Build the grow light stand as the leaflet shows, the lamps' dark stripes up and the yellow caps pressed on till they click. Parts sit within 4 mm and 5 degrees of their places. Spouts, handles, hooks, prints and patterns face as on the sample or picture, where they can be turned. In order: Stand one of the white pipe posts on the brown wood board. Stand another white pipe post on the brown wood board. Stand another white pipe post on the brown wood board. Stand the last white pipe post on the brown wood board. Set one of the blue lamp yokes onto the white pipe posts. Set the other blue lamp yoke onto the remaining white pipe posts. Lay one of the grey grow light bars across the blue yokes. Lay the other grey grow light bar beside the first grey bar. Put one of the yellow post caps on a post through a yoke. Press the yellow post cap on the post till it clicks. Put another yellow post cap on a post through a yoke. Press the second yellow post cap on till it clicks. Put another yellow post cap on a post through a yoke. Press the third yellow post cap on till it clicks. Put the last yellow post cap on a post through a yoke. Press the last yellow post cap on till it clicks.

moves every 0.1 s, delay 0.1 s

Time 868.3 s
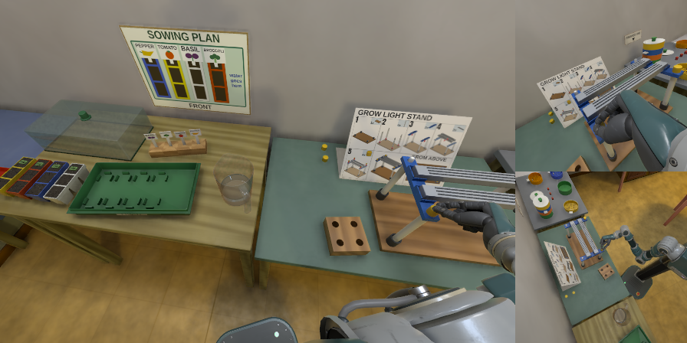C552 R610615315461567564585500552000t515539625i517552626m506543574r490540566l479539559e548636246 E485552

R500509500t500505498i500494498
R500513500t501511496i502487496m500500498r500501498l500500498
R501517500t501510496i502488496m500500497r500500497
R501521500t501518493i503483493m500500497l501500497
R501524500t500521491i502481491m500500497r500500497
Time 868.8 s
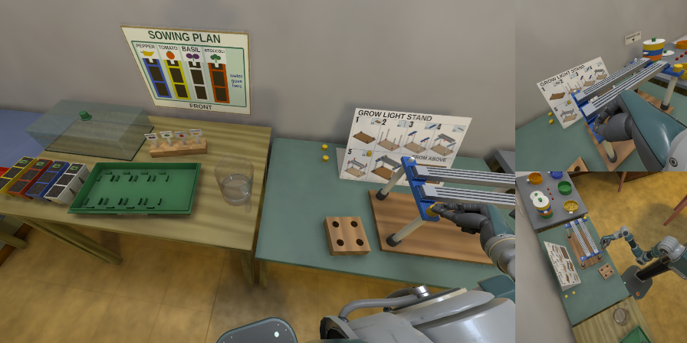C551 R611617315462565565585498552000t517539625i518550625m506543572r490540564l479539558e547636248 E485552

R500525500m500500497r500500497l501501497
Ri503482492m500500497r500500497
R502501504500500500500m500500497r500500497l500500498
Rm500500497r500501497l500500498
Rm500500497l500500498
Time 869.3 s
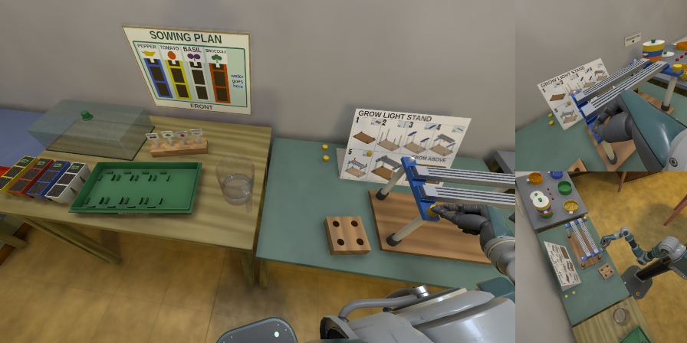C551 R612617315462564567585496552000t517539625i518548625m506543567r490540560l479540554e548636248 E485552

Rm500500497r500501498l500501498
Rm500501498
R498502499499500500500m500501498r499501498l500501499
R498501500t500520492l500501499
R498500500t500519492i503484493m500501499r500501499
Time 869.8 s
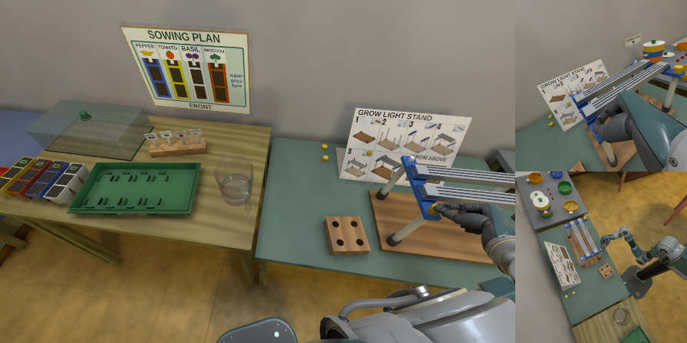C551 R612617315462564567585496552000t517539625i517548625m506544563r490541557l478541551e547636247 E485552

R498499500r500502499
R497500500498500500500
R495500499496500501500t501520492
R495493500496500501500t500515494i502490495m500500501r500500501l500500501
R498482502t499498499i499511502m500499505r500500503l500500503
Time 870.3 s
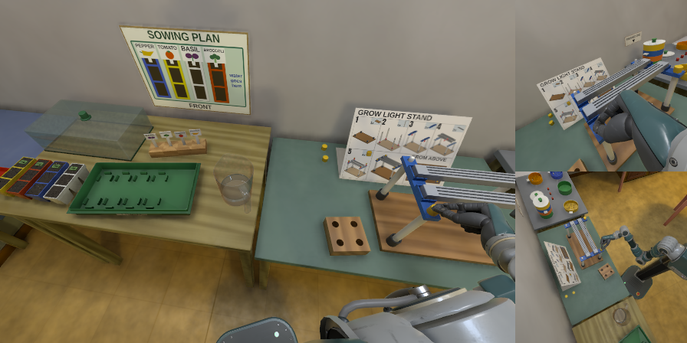C551 R610617315461567564585499552000t516539625i517548625m506545563r490543556l478541551e548636247 E485552

R505471509499504500500t499481500i498523501m500498510r500499506l501498507
R512466517498508499500t499477501i498525501m500499509r500497508l500498505
R515463525497512498500t500482501i499519500m500500506r500498506l500499503
R516463531497515498500t500492500r500498503l500500502
R511468534497516499500r500500502
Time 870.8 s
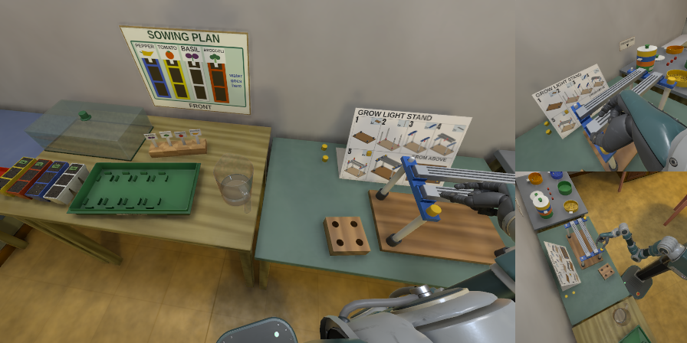C552 R616601323471570565591500541026t515519625i515574626m506544573r490540564l478540557e563632258 E485552

R503477534497514499500m500500501
R495490525498510499500l501500501
R491500513499507499500
R492504504
hold
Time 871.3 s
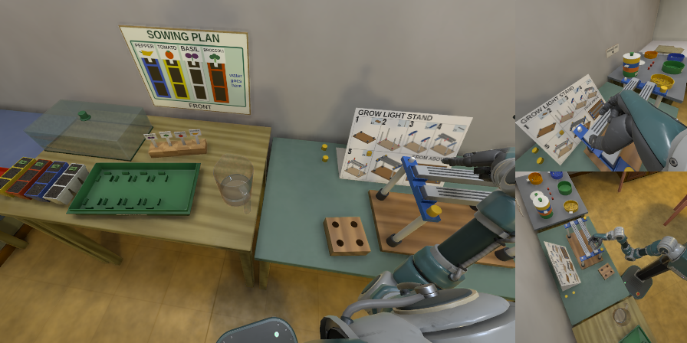C552 R617595335485573567598501522028t515517625i515576626m506544574r490540566l479540559e565629266 E485552

hold
hold
R499499498500501500500
hold
R499499499500500500500 B500499502
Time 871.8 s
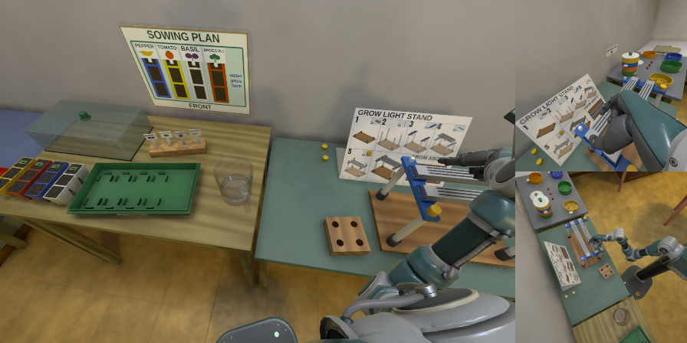C552 R616595336485573567598501521028t515517625i515576626m506544574r490540566l479540559e565629266 E485552

B499493510
B499483523
B499472538
B499463550
B498458559
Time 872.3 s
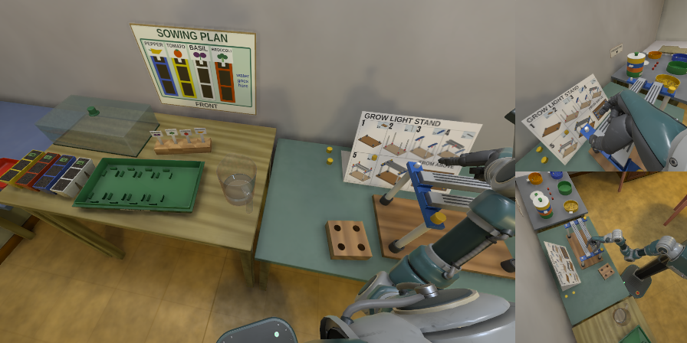C551 R617595336485573567598501521028t515517625i515576626m506544574r490540566l479540559e567629268 E485552

B498456562
B498457561
B499460555
R497499499 B499467547
B499476535
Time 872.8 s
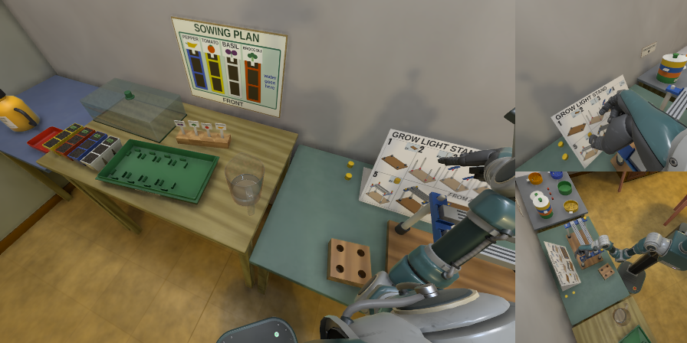C552 R616595336485573567598501521028t515517625i515576626m506544574r490540566l479540559e565629267 E485552

B499486520
hold
hold
hold
hold
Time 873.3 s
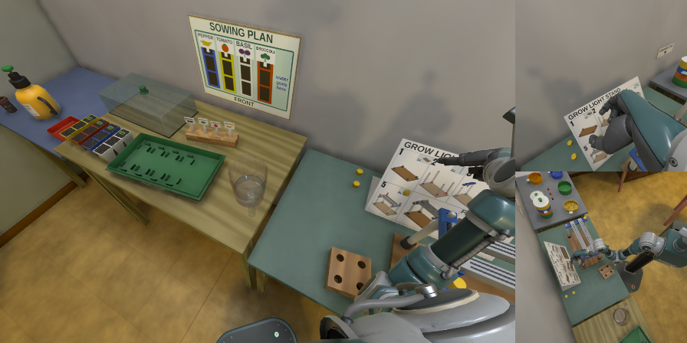C552 R616595336485573567598500521028t515517625i515576626m506544574r490540566l479540559e565629266 E485552

hold
R497504506499503500500
R492509513497506499500
R485517524496510499500
R481523532495512499500
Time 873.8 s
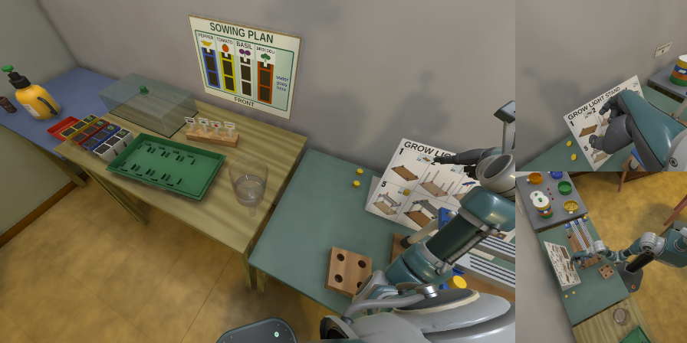C552 R614598339489575566599501516028t515517625i515576626m506544574r490540566l479540559e561630268 E485552

R477528538495512500500
R476531538496511500500e478502512
R475533537496509500500e481501508
R476534535497508499500e493500504
R476536533497507500500e497499504
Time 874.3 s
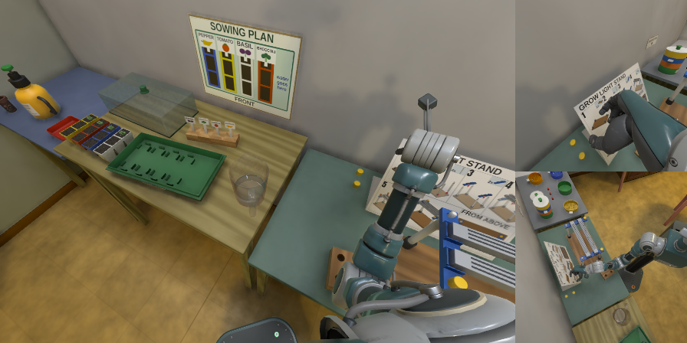C552 R604613359502580560600501496028t515517625i515576626m506544574r490540566l479540559e552631273 E485552

R477539530497506500500e502499504
R478540528498506501500e497498507
R481543526498507501500e493497510
R483546522497509501500e497496511
R486550516496510501500e498496511
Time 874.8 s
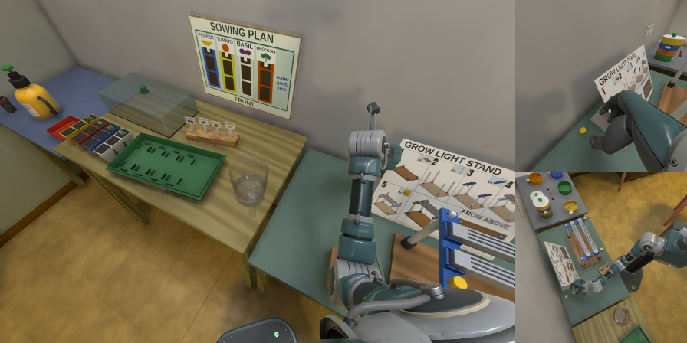C552 R594635374509583555599501483028t515517625i515576626m506544574r490540566l479540559e550630276 E485552

R494551507495512501500e493496512
R499552499494513502500e494495512
R506548491494514502500e499495510
R512542486494515502500e501496509
R512531486496512502500
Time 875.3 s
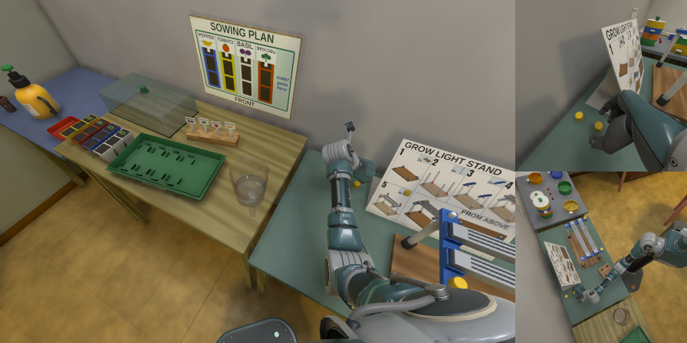C552 R594661375518588543592500461028t515517625i515576626m506544574r490540566l479540559e549628281 E485552

R508521490497507501500
R504510494498503501500
hold
hold
R499499499
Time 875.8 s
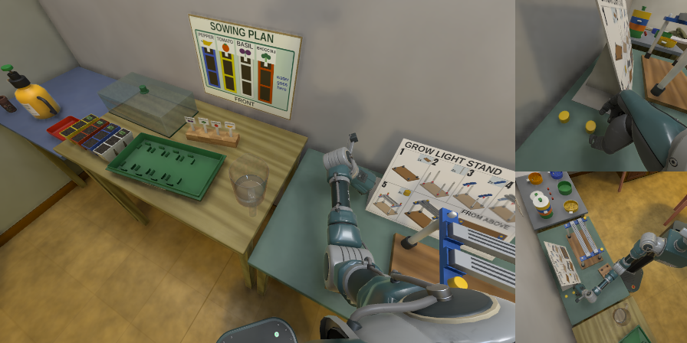C552 R597669371520590538588500453028t515517625i515576626m506544574r490540566l479540559e548627282 E485552

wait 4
R500499498
hold
hold
R499498498
hold
R499500499t500504500i500496500
R502506503t500503499i500496499
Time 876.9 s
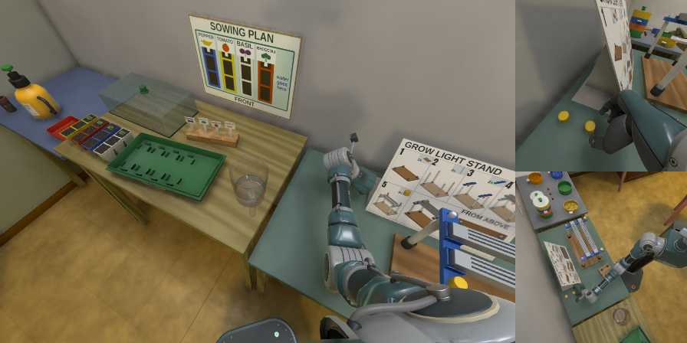C552 R597669371520590538588500453028t515517625i515576626m506544574r490540566l479540559e548628282 E485552

R504512507501501499500t500509498i500490498m500500498r500500499l500500499
R504514508t500504500i500497500m501500500r500499500l500500501
R502514505t500505499i500495499m500500499r500500499l500499500
R501512502t500498501i500502501m500500501r500500501l500500501
R500510500t500499500
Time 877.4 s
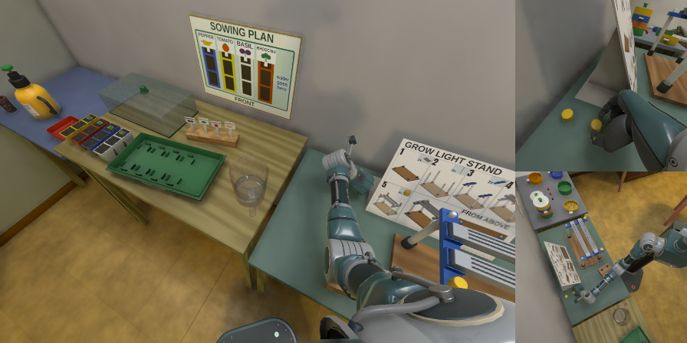C552 R599675374521590538588500452016t515525624i515568625m507543573r490540565l479539559e549625286 E485552

R500506499t500498501
hold
hold
Rt500503500i500496500
Rt500506500i500494500
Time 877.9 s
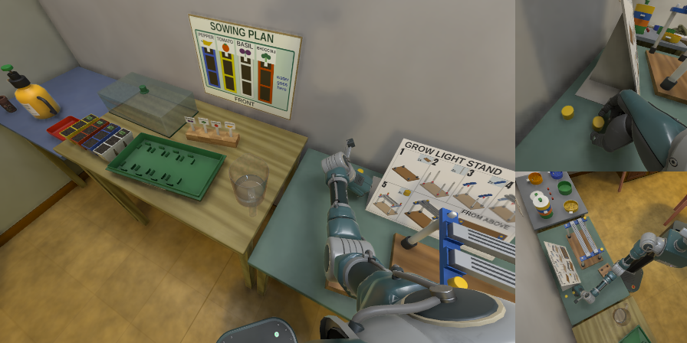C552 R599678374521590538588500452018t515524624i516570626m506543574r490540566l479539560e549625286 E485552

hold
Rt500505500i500494500
Rt500504500i500494500
Rt500502499i500496499
Rt501509497i501490496m500500498r500500498l500500498
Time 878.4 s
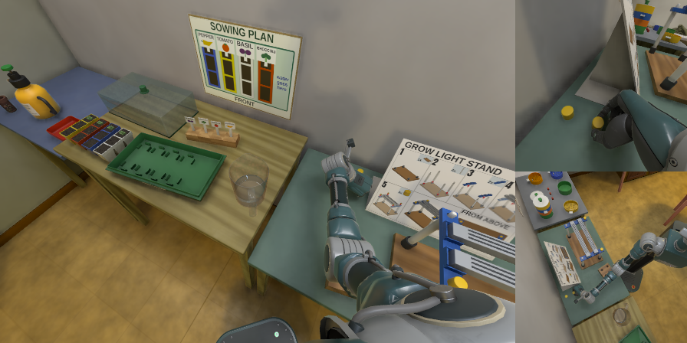C552 R599678374521590538588500452011t515528625i515564626m506543574r490540566l479539560e549625286 E485552

Rt501517495i502484494m500500497r500500497
R499498499t502519494i503483494m500500497l501500497
R499494499t502519494m500500497r500500497
R499489499i503483494m500500497r500500497l501501498
R500482499m500500497r500500497l501500498
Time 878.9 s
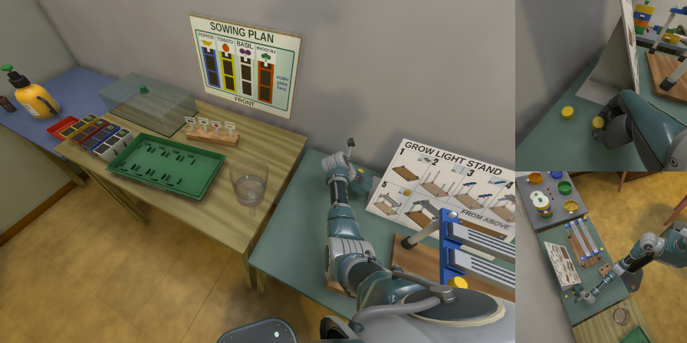C552 R599676374521590538588500452008t515530624i516563625m507544570r490540562l479540556e549625286 E485552

R500478499m500500497r500500497l500500498
R499477499
R499480499m500500497r500501497l500500498
R499488499
Rm500500497r500501498l500501498
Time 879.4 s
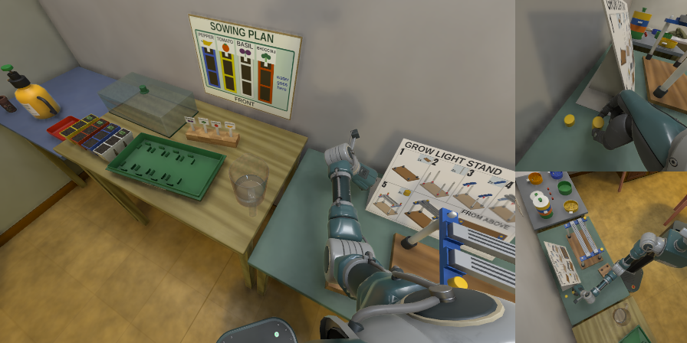C552 R599666374521590538588500452009t515530624i516563625m507544565r490541558l479540553e549626285 E485552

hold
Rm500501498r499501498
R499497499
R494491498500499500500r499501499l500501499
R489482497
R486470494500497500500
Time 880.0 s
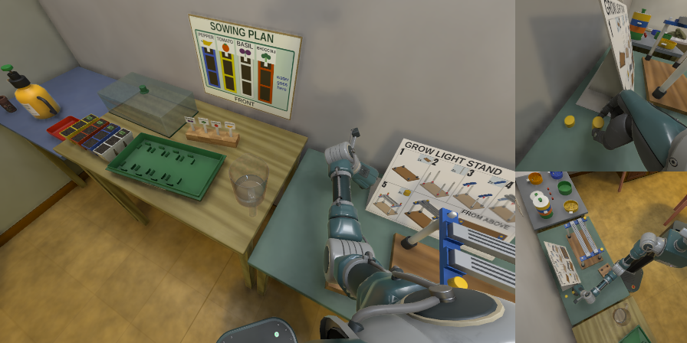C552 R597664374521590538588500453009t515530624i516563625m507545563r490542556l478541551e548626285 E485552

R487460492500496500500e501503493
R493455488500494500500
R501454484500492499500
R509455480500491499500
R513457477500490500500
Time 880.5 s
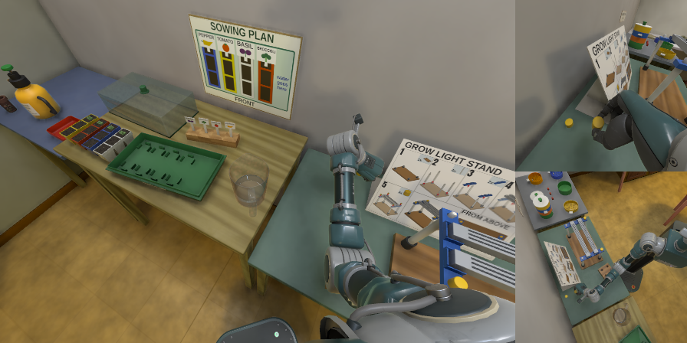C552 R594644369517590540592499462009t515530624i516563625m507545563r490542556l478542551e551628279 E485552

R517460474500490500500
R519464471500490500500e525501482
R521467468500490499500
R521469466500490499500
R521473463500490499500
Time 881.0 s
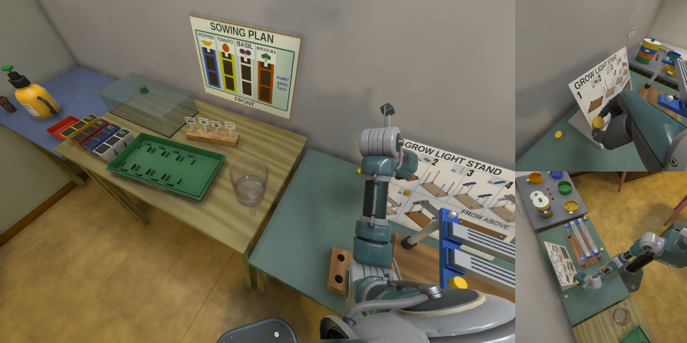C552 R603625355510590543598499479009t515530624i516563625m507545563r490542556l478542551e562629269 E485552

R521475462500490500500
R521479459500491500500e520499472
R520481457500491500500
R519485456500491499500
R518487455500491499500
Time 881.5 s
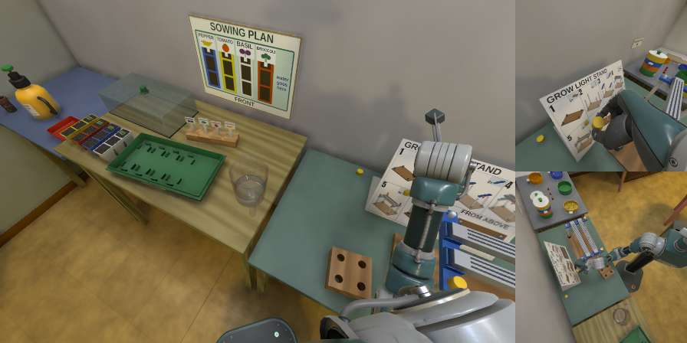C552 R614614335502590544600499497009t515530624i516563625m507545563r490542556l478542551e570630255 E485552

R517491454499491500500
R515494453499491500500e503500464
R513497454500492499500e498500462
R511500457500492499500
R507503468500492500500
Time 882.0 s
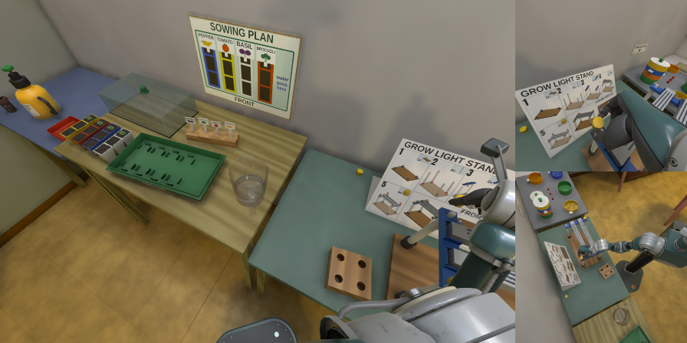C552 R621611312496590544599498513009t515530624i516563625m507545563r490542556l478542551e570630237 E485552

R503505481499493500500
R501504493
hold
R499500500
hold
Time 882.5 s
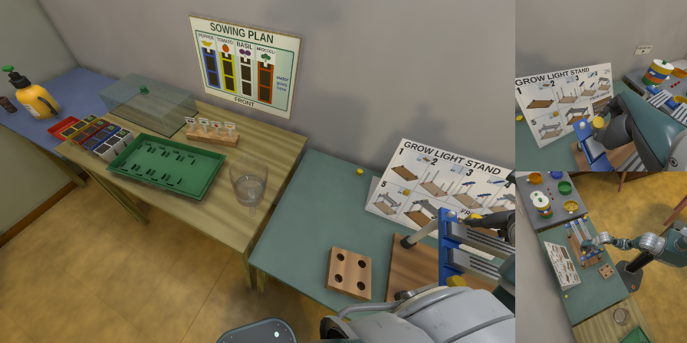C551 R623612305492590543598498521009t515530624i516563625m507545563r490542556l478542551e568630232 E485552

hold
hold
hold
R498500501
hold
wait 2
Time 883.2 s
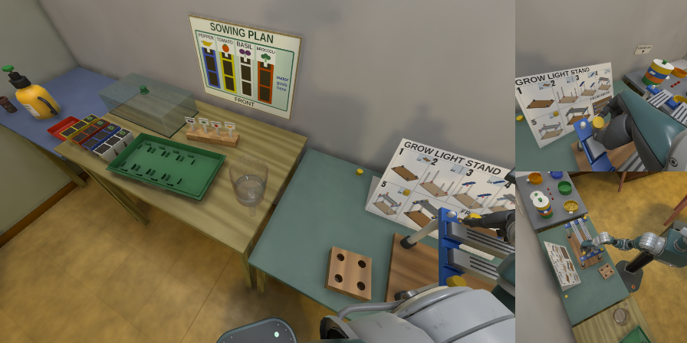C551 R623612305493590543598498521009t515530624i516563625m507545563r490542556l478542551e568630232 E485552

R497502507
R496504514500500501500
R495505519
R495505519500500501500
R495506513500500501500
R497507506
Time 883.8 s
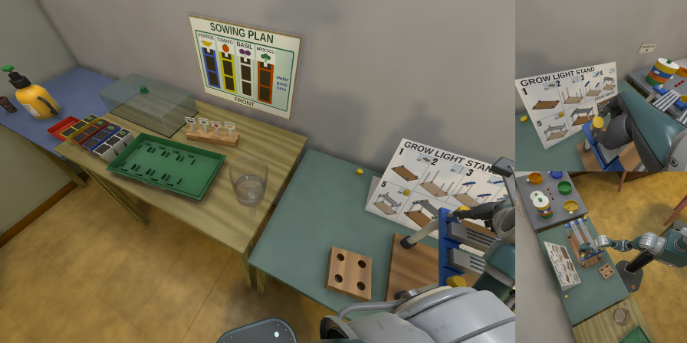C552 R621615312491590542598500521009t515530624i516563625m507545563r490542556l478542551e568630237 E485552

R498508502
R499509500
R499509499
R499508499
R499505499
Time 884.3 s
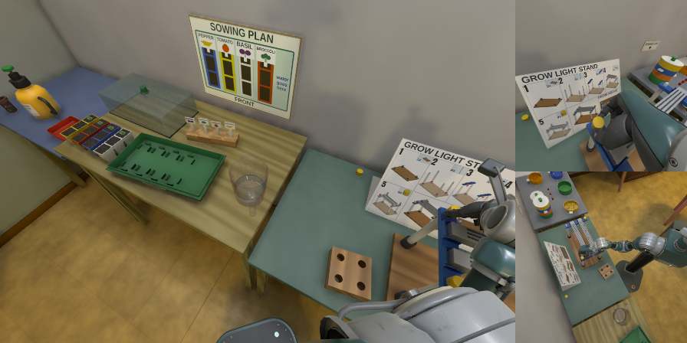C551 R621619313491590543598500521009t515530624i516563625m507545563r490542556l478542551e565632235 E485552

hold
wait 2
Rt501509498i501491498
R499500500t500501500i500499500
Rt500499500i500501500
Rt500498500i500501500
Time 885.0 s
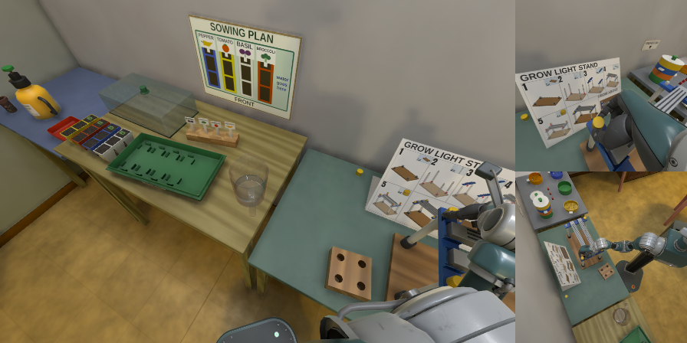C551 R621620313491590543598500520011t515529624i515564626m507545563r490542556l478542551e565632235 E485552

Rt500498500i500502500
Rt500498500i500502500
Rt500496500i500505500m500499504r500500503l501498502
Rm500498507r500499504l501498503
Rm500498508r501497505l501498506
Rm500500506r500499506
Rm500501504
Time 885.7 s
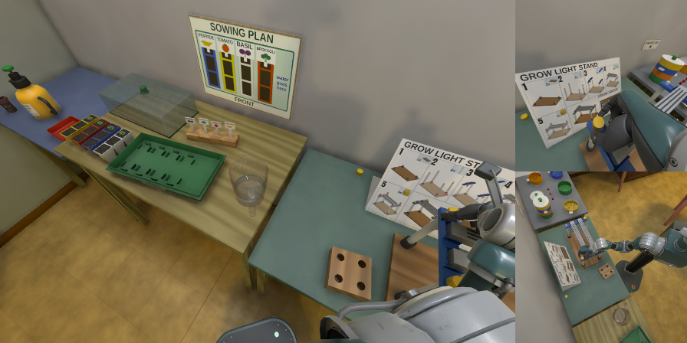C551 R621620313491590543598500520018t515524624i515570626m507543570r490540561l479539556e565632235 E485552

R499499500m500500502r500501503l500500502
Rm499500502r500500502l500500502
R499498500r500500502
R499495499
R499490499
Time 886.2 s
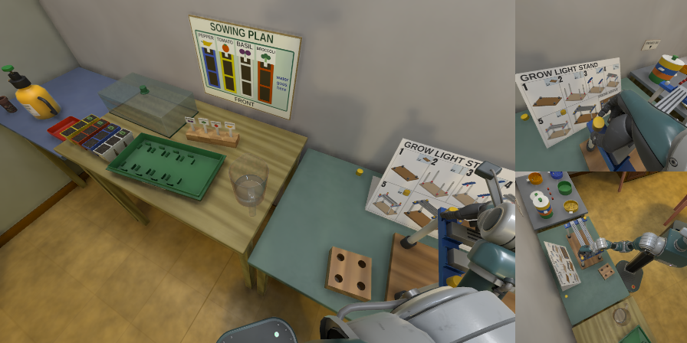C552 R621620313491590543598500521018t515524624i516570626m506543574r490540566l478539559e565632235 E485552

R499487499
R499487499
R499490499
hold
hold
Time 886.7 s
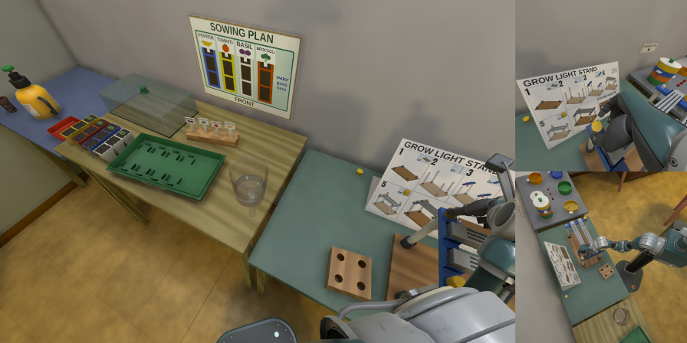C552 R621615313491590543598500520018t515524624i516570626m506543574r490540566l478539559e568631238 E485552

hold
Rt500505500i499494500
hold
Ri500494500
Rt500504500i501493499
Ri501493500
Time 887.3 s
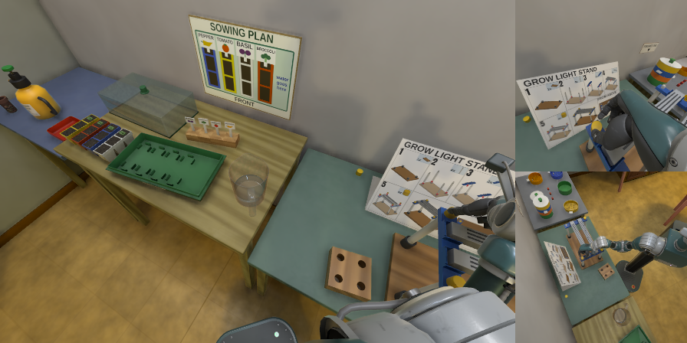C552 R621615313491590543598500520010t515529624i515563626m506543574r490540566l478539559e568631237 E485552

Rt500504500
Rt500504500i500495500
Rt500504500i500494500
Rt500504500i500494500
Rt500504500i501494499
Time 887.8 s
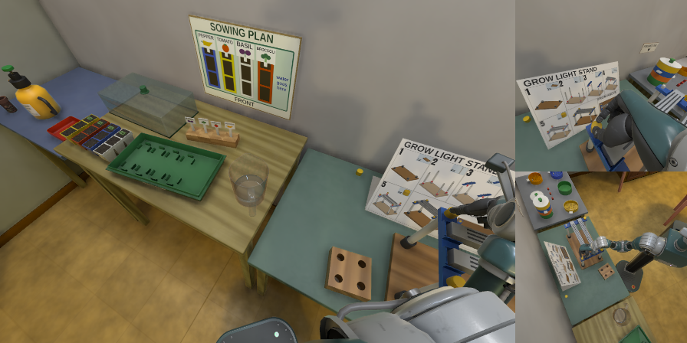C552 R621615313491590543598500520000t515534624i516555626m506543574r490540566l478539559e568631237 E485552

Rt500504500i501496499
Rt500504500
R499502499t500504500
R499506499t500505500
R499510499t500503500
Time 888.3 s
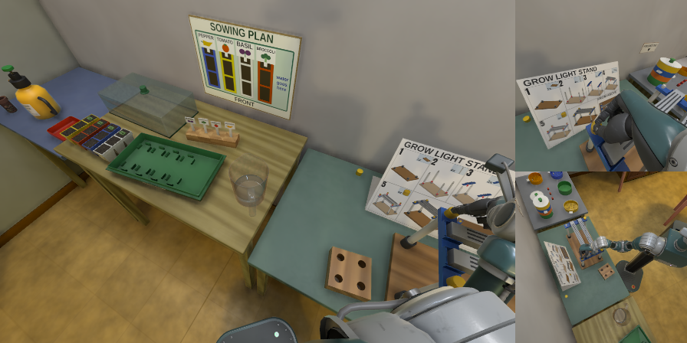C552 R621616313491590543598500520000t515539625i517551625m506543574r490540566l478539559e567631237 E485552

R500514499t500506498i500494498m500500499r500500499
R500519499t501510496i501490497m501500497r500500497l500500498
R500523500t501512496i501490497l501500497
R500525501t501514495i502490496m500500497r500500497e491503491
R500525501t501515495i502489496m500500497r500500497l501501498
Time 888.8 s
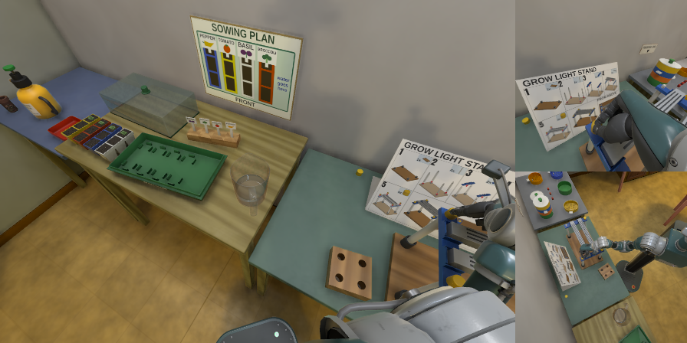C551 R623617314493589545598497521000t517538625i517547624m506543571r490540563l479539557e567631236 E485552

Rt500516495i502490496m500500497r500500497l500500498
Rt499518494i502489495m500500497r500500497l500500498
Rt498519493i501488495m500500497l500500498
R499523502t499521492i502487494m500500497r500501498l500501498
R499515503
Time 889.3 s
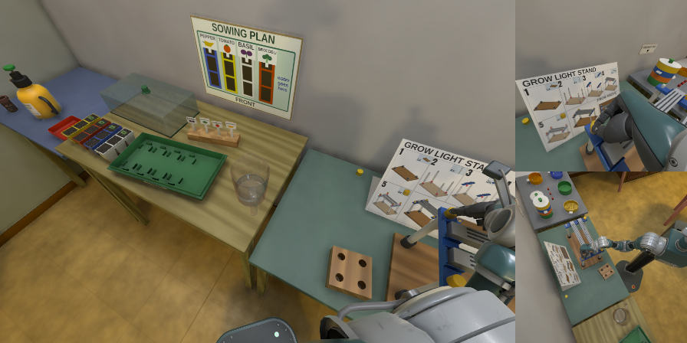C551 R623617314493589545598497521000t517537625i518546624m506543566r490540559l478540554e568631236 E485552

R499505503t500523491i503486493m500501498r500501498l500501498
R499494504m500501498r500501498
R497484505t500522492
R494482512500501500500t500511495i501495497m500500502r500500501l501500501
R489488521501503500500t500492499i499513501m500500506r500499504l500500503
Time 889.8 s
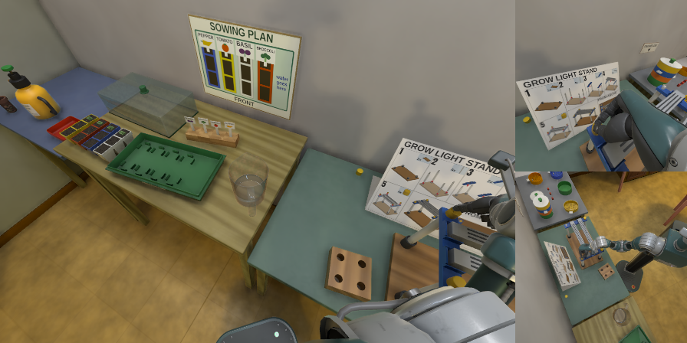C552 R620612315491590543598501520000t515539624i517549625m506544564r490542557l478541552e571630240 E485552

R482498533502505500500t499478500i498522501r500499508l501498507e502499523
R476504541502507500500i498524501m500501505e496501526
R472508544502508500500i499518500m500501503l500499504e490503528
R470510544503509500500t500494500m500500502r500500502l500500502e485503530
R469513543503509500500m500500502e482504529
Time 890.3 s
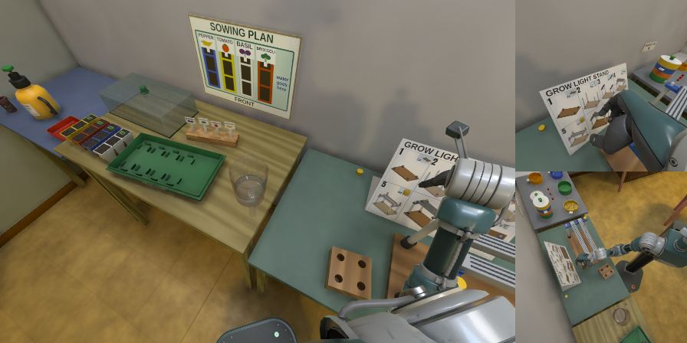C552 R610614335496588546600500507027t514518624i515575625m506545571r490540565l479539559e568631254 E485552

R469514542504510500500m500499503e479503529
R470516542504510500500e477502528
R471517542504510500500e476500528
R473520541503510500500e476499527
R474522541504511500500e475498527
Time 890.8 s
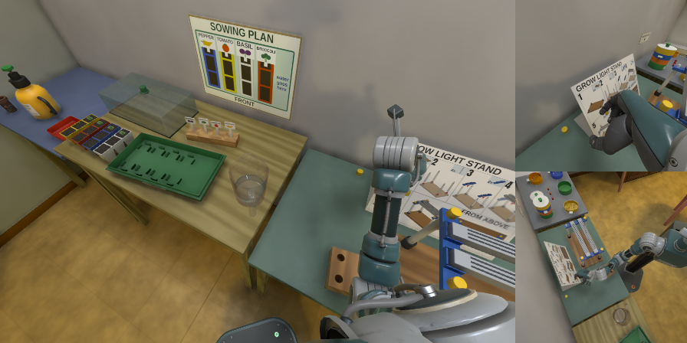C552 R596623358506586551599500489028t514517624i515576625m506544574r490540566l479539560e557631268 E485552

R476526540504511500500e475496526
R478528540504511499500e485493525
R484532538504511499500e494491525
R490536536504512499500e493490526
R498540532504512499500e490489525
